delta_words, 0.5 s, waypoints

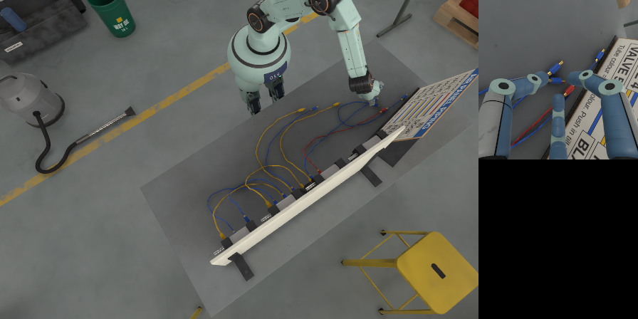R 520 1150 754, 51 81 29, 77 -28 -57, 30, tips 0 -23 147, 20 11 147, -20 12 147. Base. Camera 2083, -8 93 36, 100 8 0

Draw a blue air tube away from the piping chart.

R left 2 down 29 near 2 tipnear 1 tipleft 1 open 1t500500500i500500500m500500500 B500500500
